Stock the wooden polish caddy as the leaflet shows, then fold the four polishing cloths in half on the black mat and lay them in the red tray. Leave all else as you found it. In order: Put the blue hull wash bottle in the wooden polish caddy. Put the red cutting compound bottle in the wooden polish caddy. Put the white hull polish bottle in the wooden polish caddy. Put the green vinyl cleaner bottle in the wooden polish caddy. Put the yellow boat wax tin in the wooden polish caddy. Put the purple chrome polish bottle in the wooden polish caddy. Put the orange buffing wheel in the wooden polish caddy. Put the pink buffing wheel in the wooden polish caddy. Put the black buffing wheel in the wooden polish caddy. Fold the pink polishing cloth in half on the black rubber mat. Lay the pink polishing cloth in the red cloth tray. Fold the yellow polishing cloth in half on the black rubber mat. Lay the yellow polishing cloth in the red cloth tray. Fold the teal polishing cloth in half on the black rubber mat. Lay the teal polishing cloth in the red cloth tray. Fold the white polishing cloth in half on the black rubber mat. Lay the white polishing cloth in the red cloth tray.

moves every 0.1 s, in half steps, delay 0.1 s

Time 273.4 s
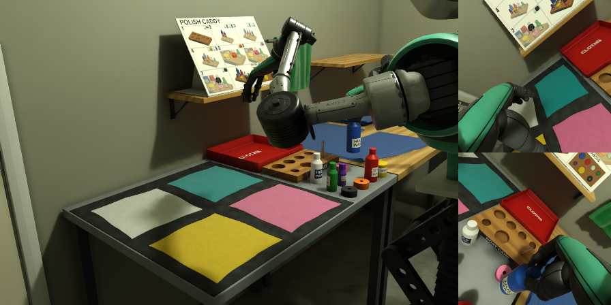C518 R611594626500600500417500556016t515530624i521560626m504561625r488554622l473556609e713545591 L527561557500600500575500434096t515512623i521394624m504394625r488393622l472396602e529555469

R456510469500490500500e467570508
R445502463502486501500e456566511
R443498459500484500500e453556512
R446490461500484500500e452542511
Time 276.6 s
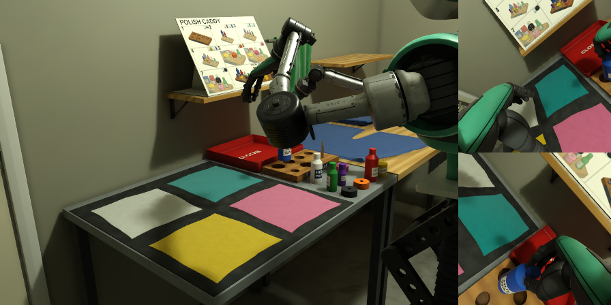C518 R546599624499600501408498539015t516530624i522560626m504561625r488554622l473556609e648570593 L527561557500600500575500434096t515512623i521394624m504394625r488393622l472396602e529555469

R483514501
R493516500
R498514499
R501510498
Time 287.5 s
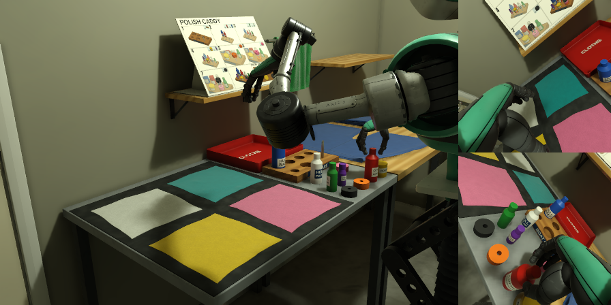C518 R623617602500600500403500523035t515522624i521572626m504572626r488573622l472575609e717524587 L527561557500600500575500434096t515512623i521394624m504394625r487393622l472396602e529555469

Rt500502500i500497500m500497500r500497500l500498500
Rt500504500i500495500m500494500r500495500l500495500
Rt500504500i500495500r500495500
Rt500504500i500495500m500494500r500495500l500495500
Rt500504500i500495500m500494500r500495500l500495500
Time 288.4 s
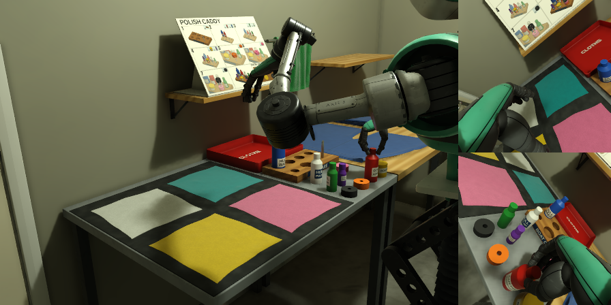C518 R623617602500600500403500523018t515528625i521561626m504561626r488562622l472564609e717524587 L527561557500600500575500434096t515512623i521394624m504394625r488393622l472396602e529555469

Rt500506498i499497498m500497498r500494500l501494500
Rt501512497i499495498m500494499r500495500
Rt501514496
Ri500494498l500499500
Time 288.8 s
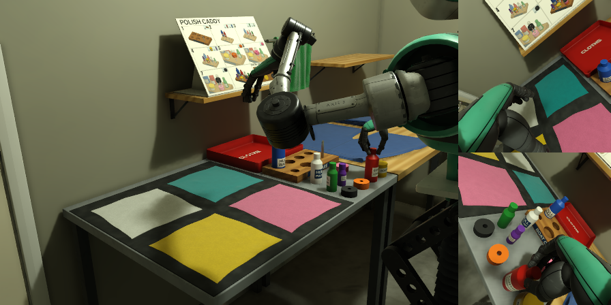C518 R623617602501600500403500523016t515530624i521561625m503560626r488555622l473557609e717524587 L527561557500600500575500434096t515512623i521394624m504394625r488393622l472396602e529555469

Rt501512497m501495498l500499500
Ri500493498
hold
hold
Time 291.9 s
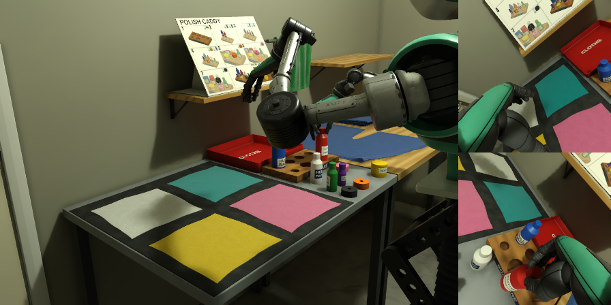C518 R579603625500600499402500522015t515531624i522560625m504561626r488555622l473556609e679572596 L527561557500600500575500434096t515512623i521394624m504394625r487393622l472396602e529555469

R436496534
R436496534
R438496533
R441498532
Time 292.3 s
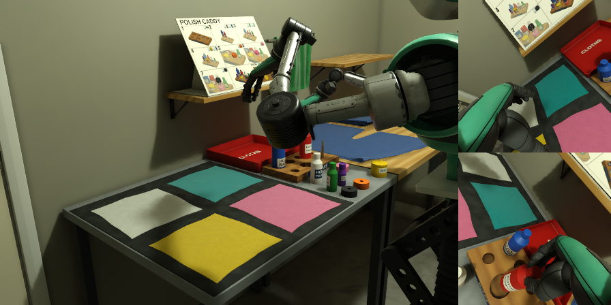C518 R565603632500600499402501522015t515531624i522560625m504561626r488555622l473556609e662571596 L527561557500600500575500434096t515512623i521394624m504394625r488393622l472396602e529555469

R451502527
R463508520
R478514513
R490516508
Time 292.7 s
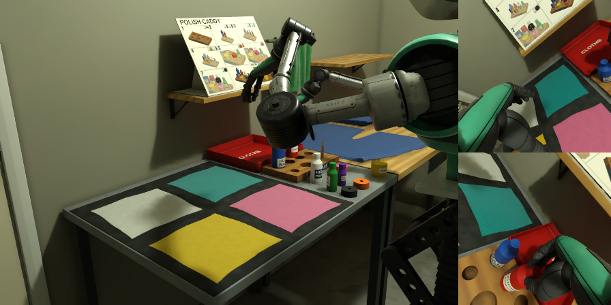C518 R555605638500600499402501522015t515531624i522560625m504561626r488555622l473556609e652569595 L527561557500600500575500434096t515512623i521394624m504394625r488393622l472396602e529555469

R498516503
R500514500
R500510500
R500506500
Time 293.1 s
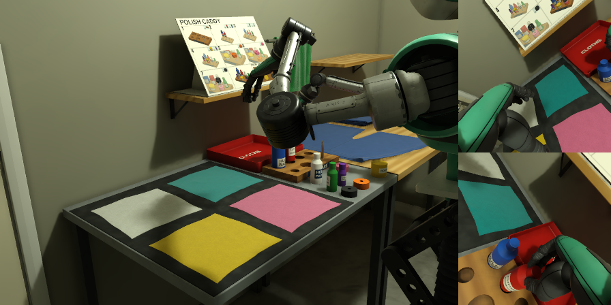C518 R555608638500600500403500522015t515531624i522560625m504561626r488555622l473556609e651570594 L527561557500600500575500434096t515512623i521394624m504394625r488393622l472396602e529555469

hold
hold
hold
hold
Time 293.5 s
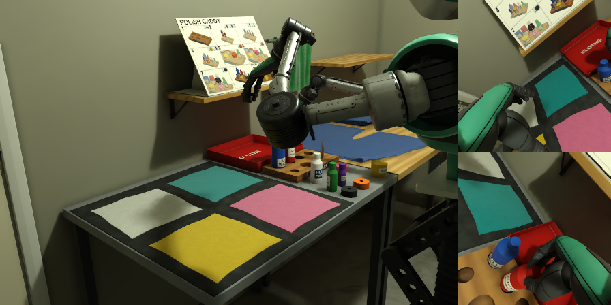C518 R555609638500600500403500522015t515531624i522560625m504561626r488555622l473556609e651570594 L527561557500600500575500434096t515512623i521394624m504394625r488393622l472396602e529555469

hold
R501496498t502516495m500492496
hold
hold
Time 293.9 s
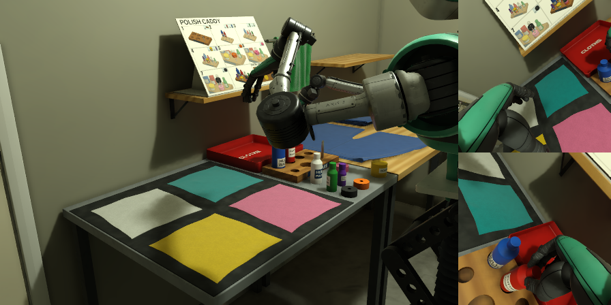C518 R555609638500600500403500522015t516531624i522560625m504561626r488555622l473556609e651570594 L527561557500600500575500434096t515512623i521394624m504394625r488393622l472396602e529555469

hold
hold
R502500501
hold
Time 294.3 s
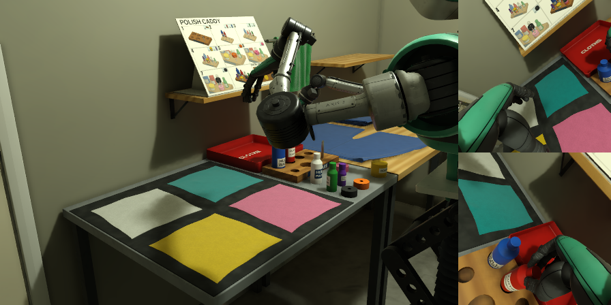C518 R555609638500600500403500522015t516531624i522560625m504560626r488555622l473556609e651570594 L527561557500600500575500434096t515512623i521394624m504394625r487393622l472396602e529555469

R502502501
R502502501
hold
hold
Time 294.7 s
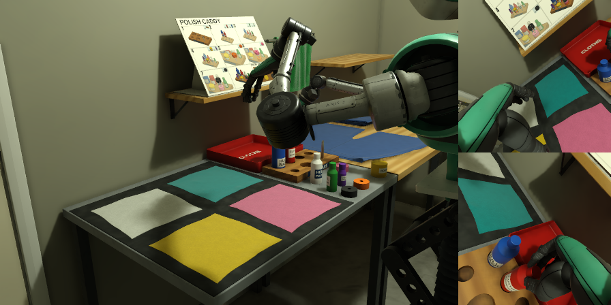C518 R555610639500600500403500522015t516531624i522560625m504560626r488555622l473556609e651570594 L527561557500600500575500434096t515512623i521394624m504394625r488393622l472396602e529555469

hold
R501502498
R501504498
R500506500
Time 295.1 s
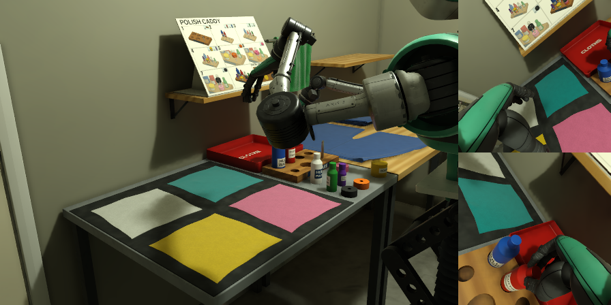C518 R555611639500600500403500522015t516531624i522560625m504560626r488555622l473556609e651570594 L527561557500600500575500434096t515512623i521394624m504394625r487393622l472396602e529555469

R500506500
R501508498
R501506498
hold
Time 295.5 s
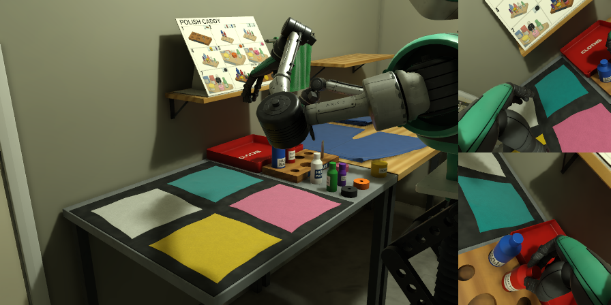C518 R555612639500600500403500522015t516531624i522560625m504560626r488555622l473556609e651571594 L527561557500600500575500434096t515512623i521394624m504394625r488393622l472396602e529555469

hold
hold
R500502500
R499506497
R499508497
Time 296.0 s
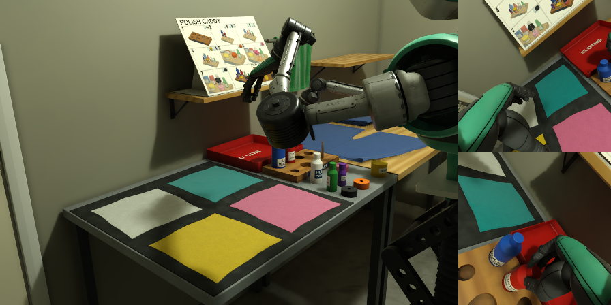C518 R555613639500600500403500522015t516531624i522560625m504560626r488555622l473556609e651571593 L527561557500600500575500434096t515512623i521394624m504394625r488393622l472396602e529555469

R501506498t500516495m501493497
hold
hold
R500500500t500512497i499493498m500494498
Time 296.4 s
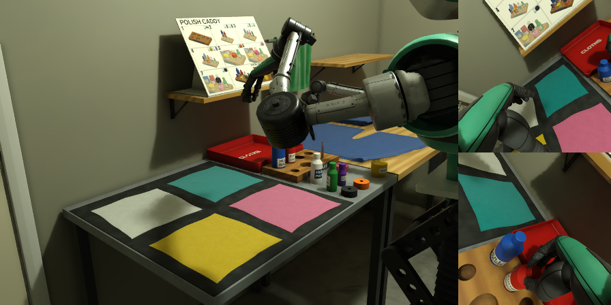C518 R555614638500600500403500522015t516531624i522560625m504561626r488555622l473556609e651572593 L527561557500600500575500434096t515512623i521394624m504394625r487393622l472396602e529555469

Rt500504499i500498499m500498499
Rt500499500i500501500m500501500r500501500l500501500
Rt500499500r500502500l500502500
Rt500498500i500502500m500502500r500503500l500503500
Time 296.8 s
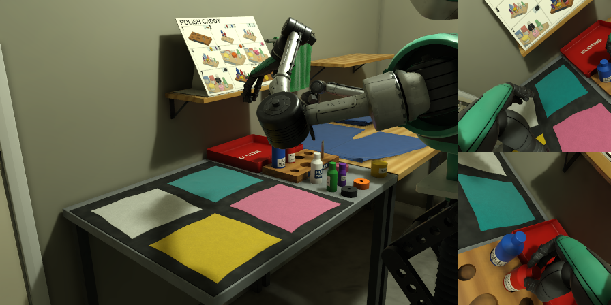C518 R555614638500600500403500522018t516529624i522561625m504562626r488555622l473556609e651572593 L527561557500600500575500434096t515512623i521394624m504394625r487393622l472396602e529555469

Rt500498500i500503500m500502500r500503500l500503500
Rt500495500i500507500m500507500r500507500l500507500
Rt500491500i500510500m500511500r500516500l500514500
Rt500491500i499508500m500509500l500511500
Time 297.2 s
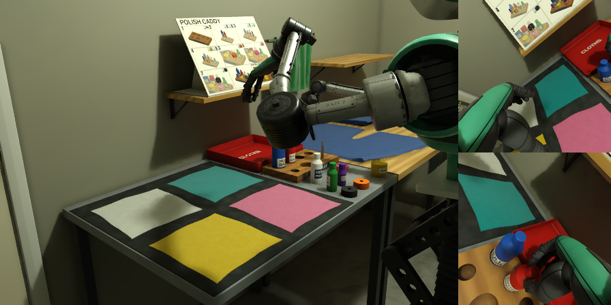C518 R555614638500600500403500522026t515525624i522566625m504566626r488561622l473562609e651572593 L527561557500600500575500434096t515512623i521394624m504394625r488393622l472396602e529555469

Rt500497500l500509500
Rm500501499l500506500
hold
hold
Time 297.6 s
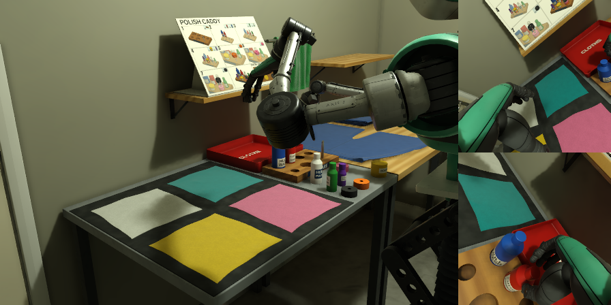C518 R555614638500600500403500522038t516520624i521573625m504573625r488573622l473575610e651572593 L527561557500600500575500434096t515512623i521394624m504394625r487393622l472396602e529555469

hold
R501494498
R501490498
R500482500
R500474500
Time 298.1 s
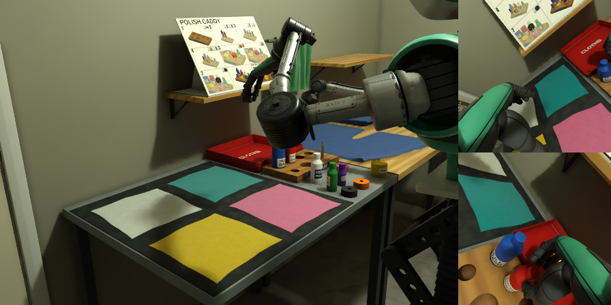C518 R555614638500600500403500522037t516520624i521573625m504573625r488573622l473576610e652572593 L527561557500600500575500434096t515512623i521394624m504394625r488393622l472396602e529555469

R502466497
R505464491i500501500r500501500
R511468481500504500500e523494509
R517476468500506500500t499499500i500501500m500501500
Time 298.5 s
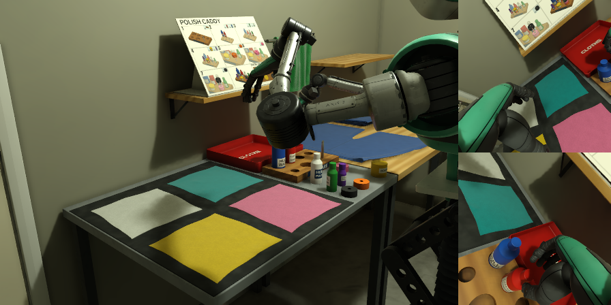C518 R555607637500600500403500522038t516520624i521573625m504573625r488573622l473576610e652570594 L527561557500600500575500434096t515512623i521394624m504394625r488393622l472396602e529555469

R525488450500506500500
R532496438498508499500i500501500m500501500r500501500l500501500
R535500430498510499500t500499500
R537500427500510500500t500499500i500502500m500501500r500502500l500502500
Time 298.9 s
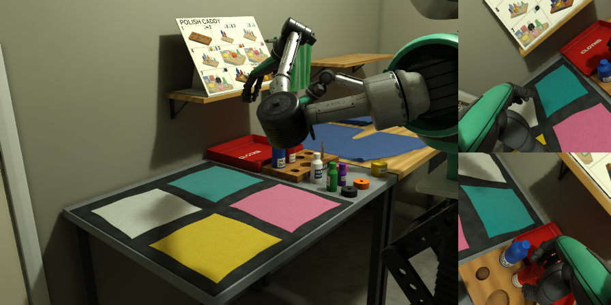C518 R561604626500600500404500528039t515520624i521574626m504574625r488575622l473576610e665573595 L527561557500600500575500434096t515512623i521394624m504394625r487393622l472396602e529555469

R538502425500510500500i500501500
R538504425498510499500t500498500i500501500m500502500
R535506430498508499500m500501500
R530508439498508499500i500501500l500501500
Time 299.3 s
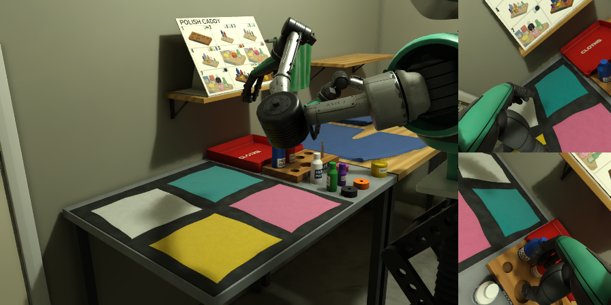C518 R569605610499600501407499536042t515518624i521575626m504576625r488576622l472578610e675576594 L527561557500600500575500434096t515512623i521394624m504394625r488393622l472396602e529555469

R523514453498506499500
R515520467498504499500
R509522482
R504520493
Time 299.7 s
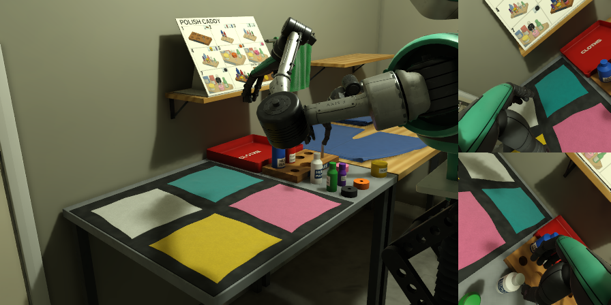C518 R574608601500600500408500539043t515518624i521576626m504576625r488576622l472579610e680578592 L527561557500600500575500434096t515512623i521394624m504394625r488393622l472396602e529555469

R500514500
R500510500
R500506500
hold
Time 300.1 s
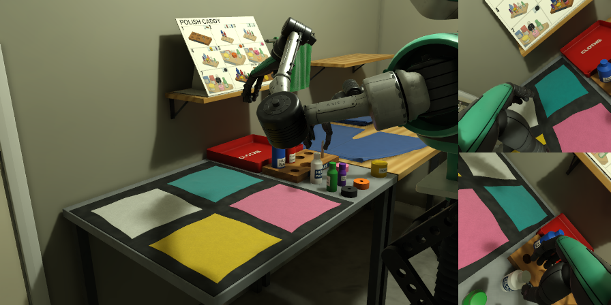C518 R574611600500600500408500539043t515518624i521576626m504576625r488576622l472579610e680578592 L527561557500600500575500434096t515512623i521394624m504394625r488393622l472396602e529555469

hold
hold
R500504500t500501500i500499500l500499500
R500512500t500502500i500498500m500498500r500498500
R500520500t500505500i500497500m500499500l500498500
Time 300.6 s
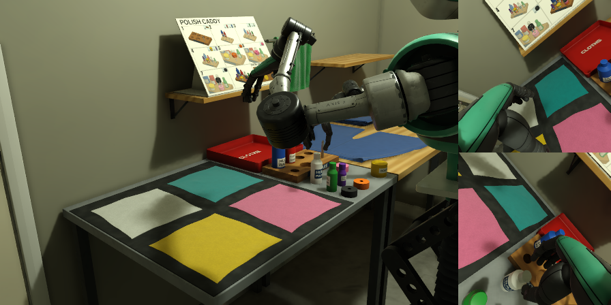C518 R574611600500600500408500539043t515518624i521576626m504576625r488576622l472578610e680579591 L527561557500600500575500434096t515512623i521394624m504394625r488393622l472396602e529555469

R500524500t500502500m500498500r500498500l500499500
R500526500501502498500t500503500i500498500r500498500l500498500
R500526500t501507499i500496499m500498500l500498500
R500522500t500501500i500499500m500500501
